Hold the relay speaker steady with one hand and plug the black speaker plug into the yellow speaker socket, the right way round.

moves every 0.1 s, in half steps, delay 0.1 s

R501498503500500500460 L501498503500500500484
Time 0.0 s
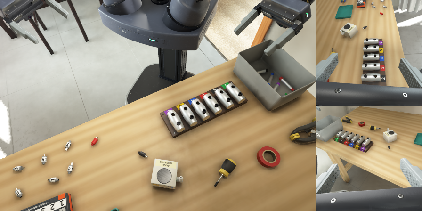C560 R424592371578543454449500414110e405517453 L560600357429555456460520590110e558510413

R504504496500500500460 L496502496501498498500
R513512488499500502460 L488508483504494497500
R525526472500500504500 L474518462508488497500
R539538454501500507460 L460528442513480496500
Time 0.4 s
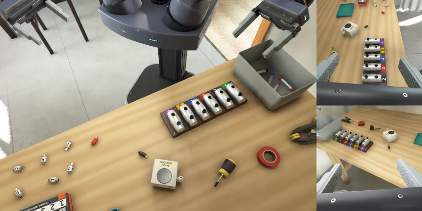C560 R426594369577543454449500414092e405518451 L558601354430556455458519589100e558510413

R551548438500498509460 L448534425517474493500
R554552433502498510460 L445536419520472492500
R556554432502500510472 L442536419521470490500
R557552430499500511500 L443534422521468490500
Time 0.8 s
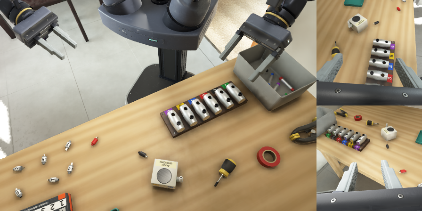C560 R436604356575548455450498413034e404521440 L547609338441565452444510582094e559510413

R557550430499500511500 L444532425521468490500
R558552429501500512500 L443534427522468491500
R554550433502500510500 L445532432520470492500
R551546438500500509500 L448526438517472493500
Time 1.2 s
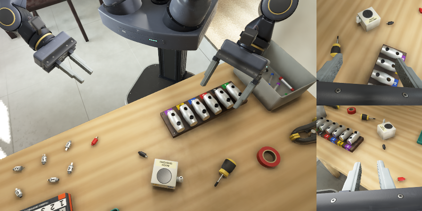C560 R446614343572553456451495413028e406527425 L537615325455575452429503571094e564513406

R543542446498500508500 L453522447515476492500
R542544447501500507500 L454524453515476492500
R539546448501500507500 L454528454517476493500
R540548446500500509500 L452532453517474493500
